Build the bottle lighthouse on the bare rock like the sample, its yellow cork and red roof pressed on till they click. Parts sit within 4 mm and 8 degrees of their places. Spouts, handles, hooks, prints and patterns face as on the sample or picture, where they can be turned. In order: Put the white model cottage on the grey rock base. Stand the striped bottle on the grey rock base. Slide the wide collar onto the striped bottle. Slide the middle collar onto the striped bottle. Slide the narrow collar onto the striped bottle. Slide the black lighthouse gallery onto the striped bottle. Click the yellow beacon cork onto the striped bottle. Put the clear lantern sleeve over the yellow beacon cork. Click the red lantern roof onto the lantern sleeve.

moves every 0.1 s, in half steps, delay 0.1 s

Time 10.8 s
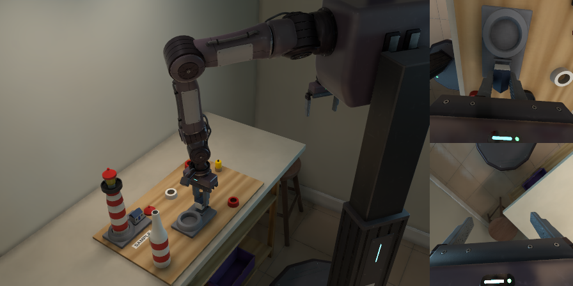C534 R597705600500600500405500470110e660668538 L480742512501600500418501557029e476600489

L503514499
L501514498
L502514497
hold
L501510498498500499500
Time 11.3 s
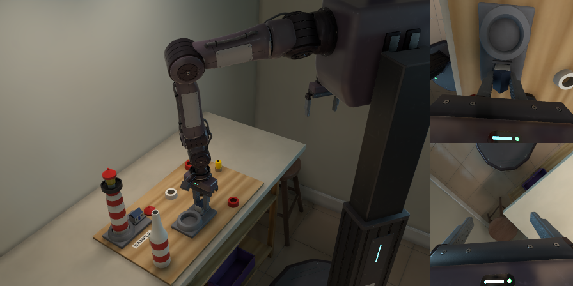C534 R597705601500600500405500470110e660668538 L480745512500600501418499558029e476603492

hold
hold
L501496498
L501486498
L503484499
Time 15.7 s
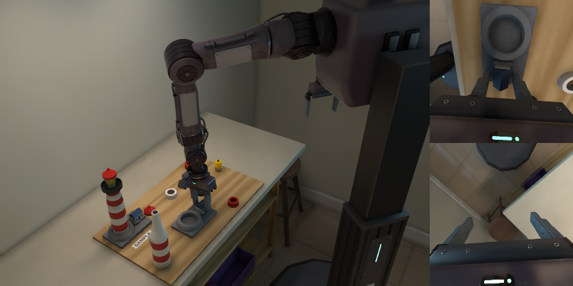C534 R597705601500600500405500470110e660668538 L480744512506600496419508558043e475603493

L494426484
L484420466501500503500
L476422449
L468426436503500502500
L461432427505500503500
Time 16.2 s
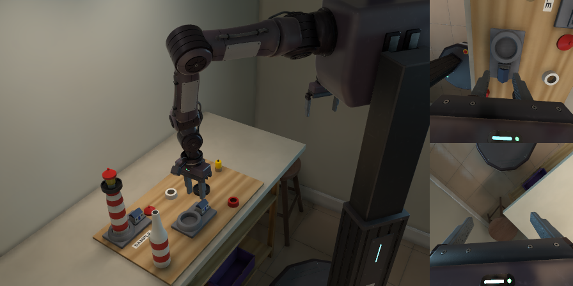C534 R597705600500600500405500470110e660668538 L475724503504600496419506558043e480589476

L459438421504500505500
L457442420502498504500
L455446418502498504500
L455446418502500504500
L458444418
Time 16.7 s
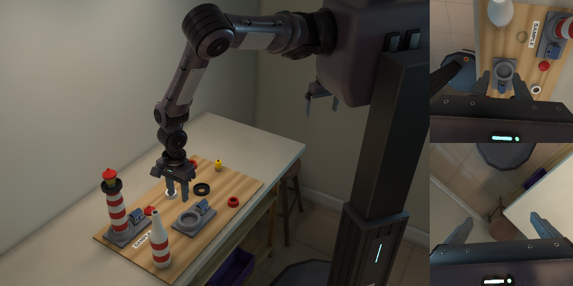C534 R597705600500600500405500470110e660668538 L463708481501600500418501557043e492573462

L458446418
L459452423e519484489
L463462433
L474482452
L486500470
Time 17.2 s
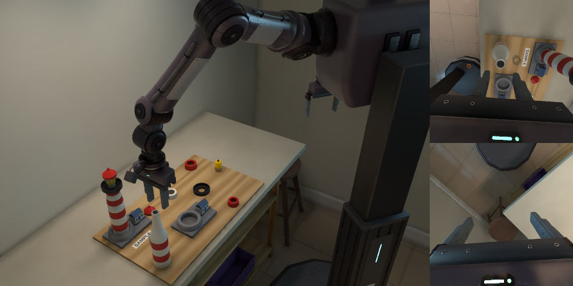C534 R597705600500600500405500470110e660668538 L451696461500600500418500557043e499566458

L497506486
L501502496
hold
hold
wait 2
L502520497
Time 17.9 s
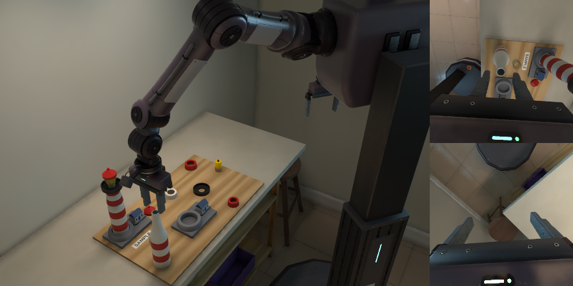C534 R597705601500600500405500470110e660668538 L450696459500600500418500557043e498567458

L502542497
L501544498
L503534499
L503516499
hold
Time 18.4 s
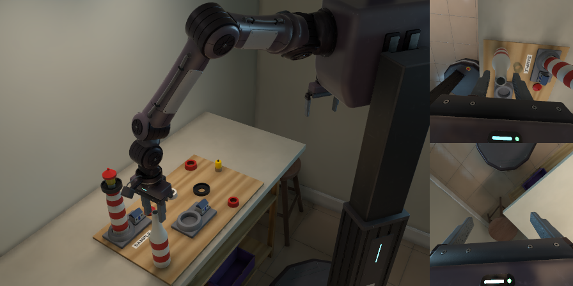C534 R596705600500600500405500470110e660668538 L450705458500600500418500557043e494573460

hold
L504498498500500500469
hold
hold
hold
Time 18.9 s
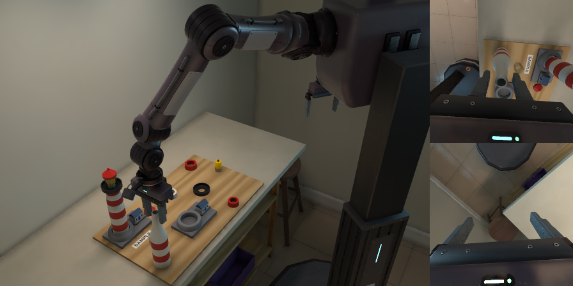C534 R597705600500600500405500470110e660668538 L450706458500600500418500557043e494573460

hold
hold
hold
hold
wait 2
L505486503
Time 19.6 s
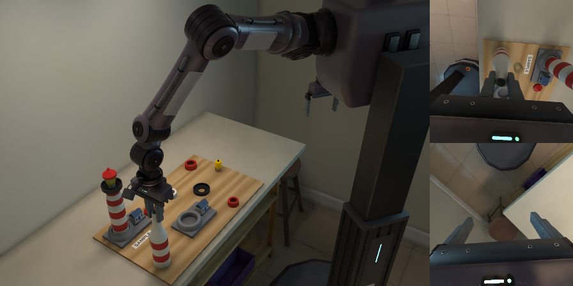C534 R597705600500600500405500470110e660668538 L450706458500600500418500557023e494573460

L508474510500504500500
L518466528499510502500
L528464549502516501500
L537464564502524501500
L540466574500530500500
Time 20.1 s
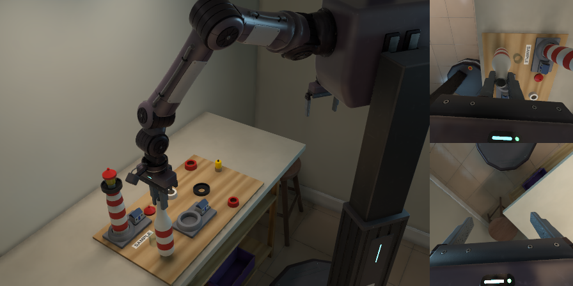C534 R597705600500600500405500470110e660668538 L454699466500600500424500565023e497567459

L543468578501532498500
L541470577501532498500e508482503
L540474574500532500500
L540480574502530501500
L536492562503522499500
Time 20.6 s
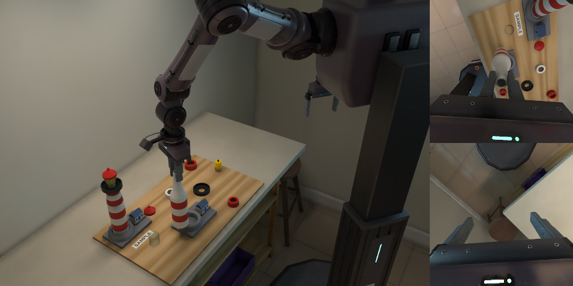C534 R597705601500600500405500470110e660668538 L465692488500600499447501585023e499560461

L527504546501516498500
L518516528500510500500
L508520513500506500500
L505512503
hold
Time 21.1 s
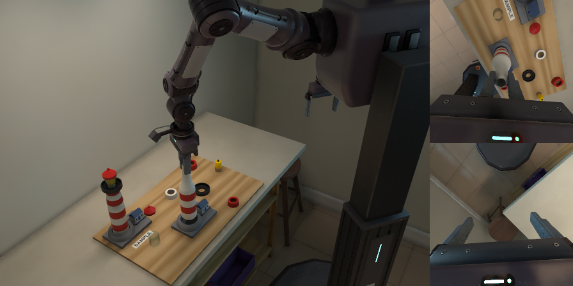C534 R596705601500600500405500470110e660668538 L469695498500600500458500591023e496563464

hold
hold
L501504498
L501512498
L501520498
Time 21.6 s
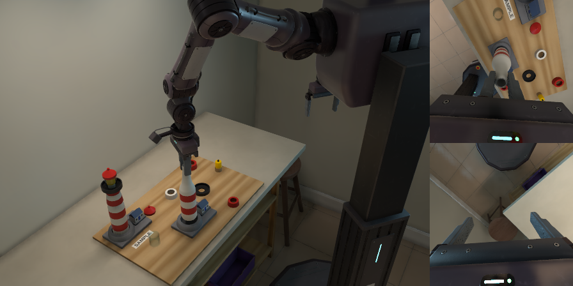C534 R597705600500600500405500470110e660668538 L470696498500600500457500591023e495563464

L501526498
L501526498
L504522498500500500514
L504512498
hold
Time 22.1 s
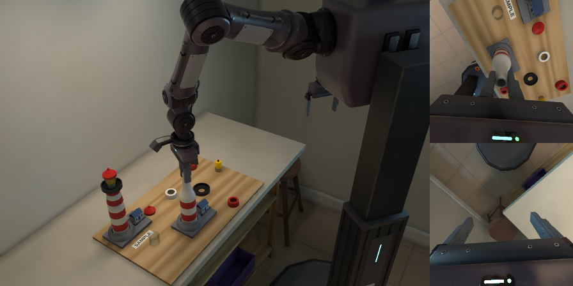C534 R597705601500600500405500470110e660668538 L469703497500600500457500590023e491568466

hold
hold
hold
L503480499
L503462499
L506452506e524480482
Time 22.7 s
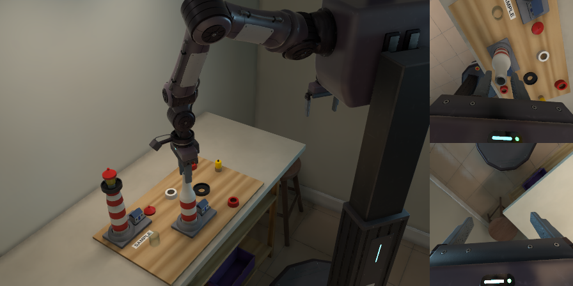C534 R596705601500600500405500470110e660668538 L469700498500600500458500591037e492567466

L507452514500500500532e523482484
L510466528
L515486543500500500500
L518508564
L521526578
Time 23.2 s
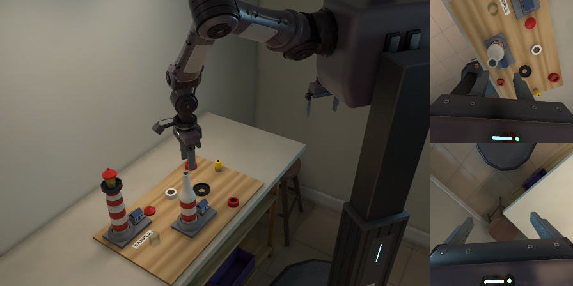C534 R597705600500600500405500470110e660668538 L472692506500600500457500590054e495564464

L524540585
L524546585500502500500
L521550585
L515550586502504501500
L508552586
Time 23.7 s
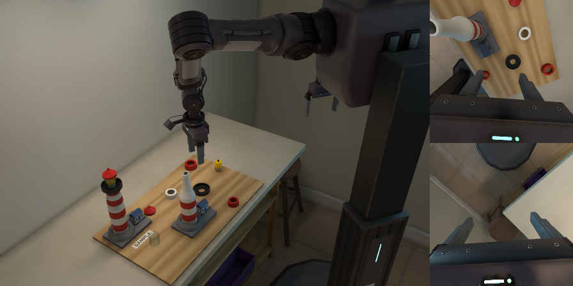C534 R597705601500600500405500470110e660668538 L477705530500600500458500591069e482580476

L501552587500504500500
L494552587499506502500
L489550586499506502500
L482550586502504501500
L477550583502504501500
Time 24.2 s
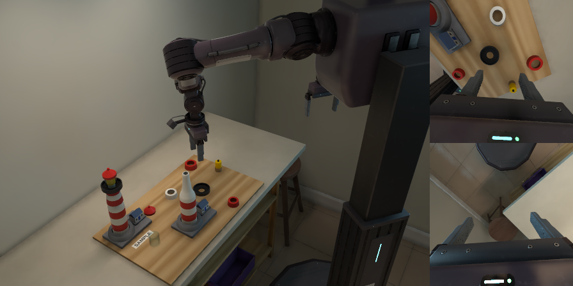C534 R597705601500600500405500470110e660668538 L475720554500600499463501593069e475602494

L475550582502504501500e509560582
L475552579502504501500
L478556571501504503500
L482560557499504502500
L489550536
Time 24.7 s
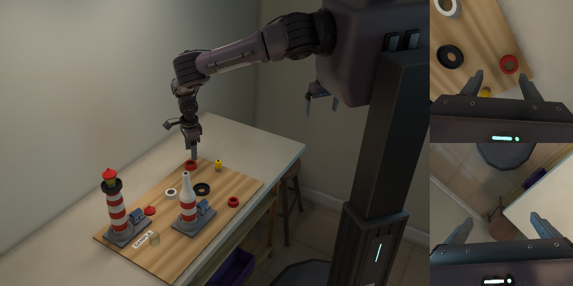C534 R597705601500600500405500470110e660669538 L468736576500600499466501594069e478619516

L496536514
L498518499502500501500
L499504497
hold
hold
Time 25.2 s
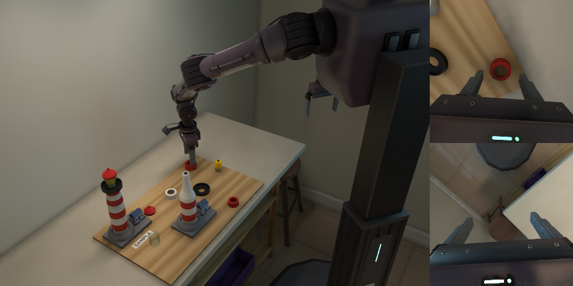C534 R597705600500600500405500470110e660669538 L466743579500600500467500594069e483626524

L504520498
L505542496
L505544496
L504532498
L504518498
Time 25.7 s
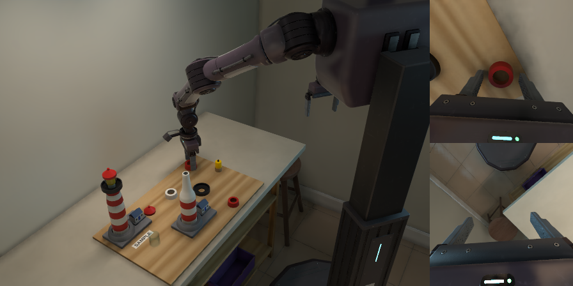C534 R597705601500600500405500470110e660669538 L467751579500600500467500594069e486630527

hold
hold
L501496498500500500478
L501496498
hold
hold
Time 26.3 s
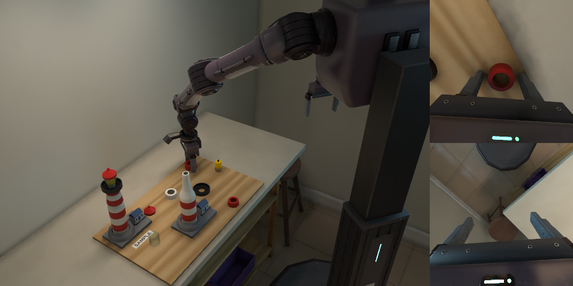C534 R597705600500600500405500470110e660669538 L467753579500600500467500594066e487632529

hold
hold
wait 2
L502480497
L503460495
L502442489
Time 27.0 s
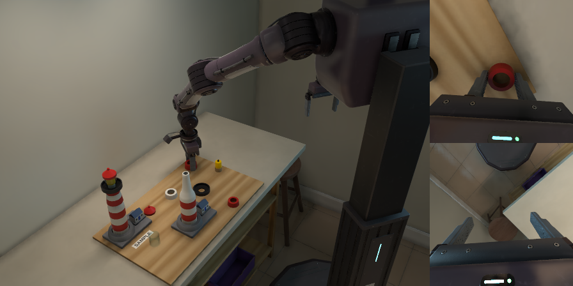C534 R597705601500600500405500470110e660669538 L467751579500600500467500594050e486631528

L503430481
L504424469
L504424457500500500500
L506426447
L506428439
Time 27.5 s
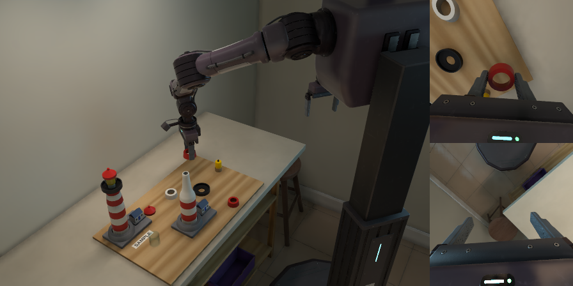C534 R597705600500600500405500470110e660669538 L467733572500600500467500594050e478618514

L505432429
L505434422
L505438415
L504442412
L507446409
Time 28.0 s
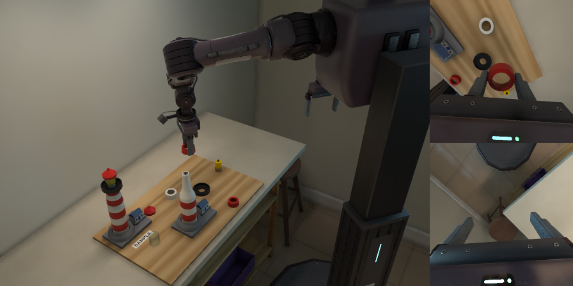C534 R597705600500600500405500470110e660669538 L467714553499600500467500594050e475600493

L505448408
L505452408e529432438
L505452408e536434437
L506452406e544432440
L504452405
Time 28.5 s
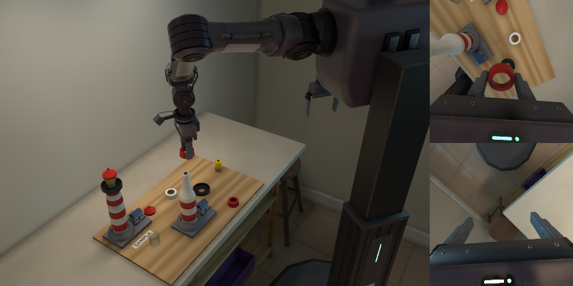C534 R597705601500600500405500470110e660668538 L468700528500600500467500594050e482580474

L506454406
L506460411
L505476422
L504492438
L502510461
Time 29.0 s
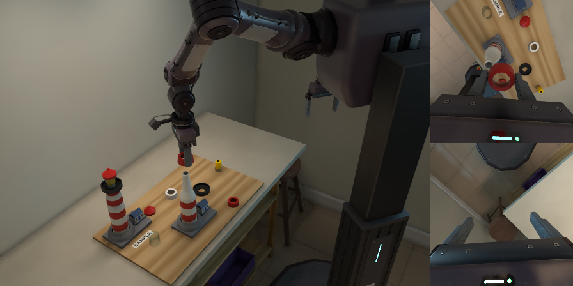C534 R597705600500600500405500470110e660668538 L469690503500600500467500595050e497563462

L501520479
L501514491
hold
hold
hold
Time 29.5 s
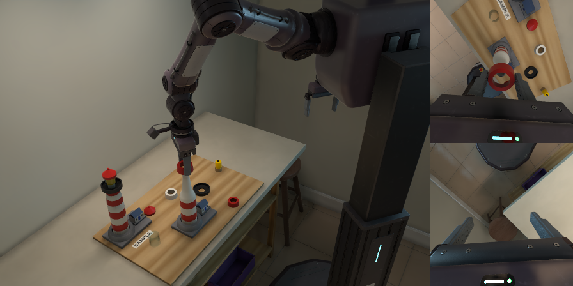C534 R596705601500600500405500470110e660668538 L469693498500600500467500595050e497562462

hold
L503506499e497510498
L503514499e491516499
L503524499
L503534499
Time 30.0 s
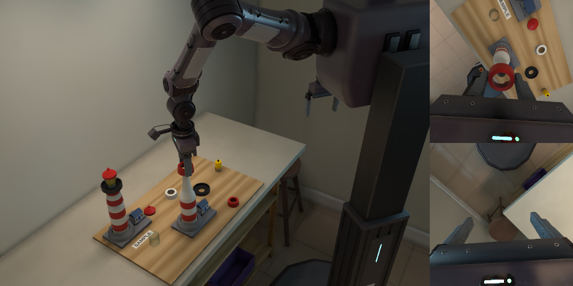C534 R597705600500600500405500470110e660668538 L470694497500600500467500595050e496564462

L503546499
L501552498
L501554498
L503552499
L504544498
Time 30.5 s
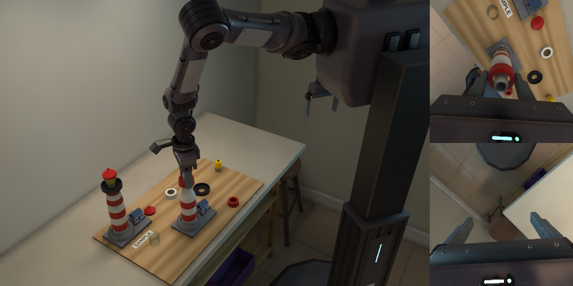C534 R597705601500600500405500470110e660668538 L469707498500600500467500594050e489572467

L504530498500500500514
L504514498
L503502499
L503502499
hold
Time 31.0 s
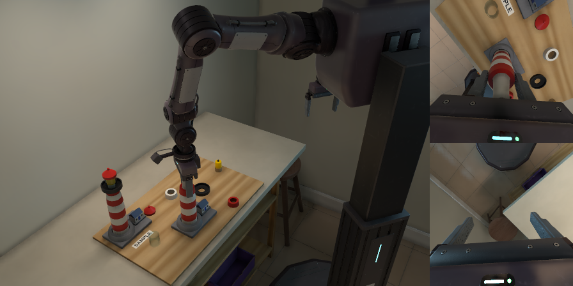C534 R597705600500600500405500470110e660668538 L470714497500600500467500594053e486576470

hold
hold
hold
hold
hold
